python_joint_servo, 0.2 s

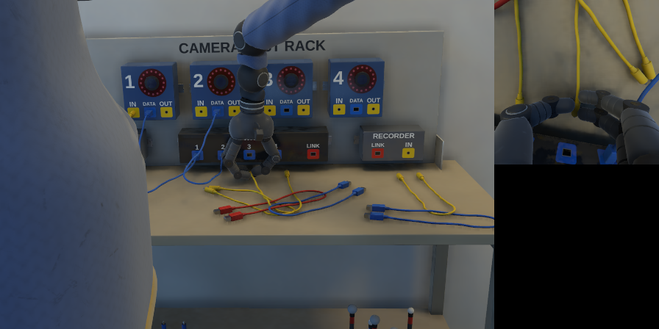R joints 91 41 -114 77 -60 3 32, 911 -370 816, 12 4 -99, -11 99 3, 3, tips 0 -14 158, 15 11 160, -15 12 160. Torso joints 748. Camera -501 -284 1294, 95 -5 -30, -6 -100 -3
arm.servo_j([1.581, 0.709, -1.998, 1.352, -1.039, 0.048, 0.557])
arm.gripper.move(0.003)
arm.move_thumb(0.000, -0.014, 0.158)
arm.move_index(0.015, 0.011, 0.160)
arm.move_middle(-0.015, 0.012, 0.160)
torso.move(0.748)

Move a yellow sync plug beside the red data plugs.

arm.servo_j([1.576, 0.707, -1.998, 1.347, -1.035, 0.047, 0.555])
arm.gripper.move(0.000)
arm.move_thumb(0.000, 0.003, 0.146)
arm.move_index(0.015, -0.004, 0.151)
arm.move_middle(-0.015, -0.004, 0.151)
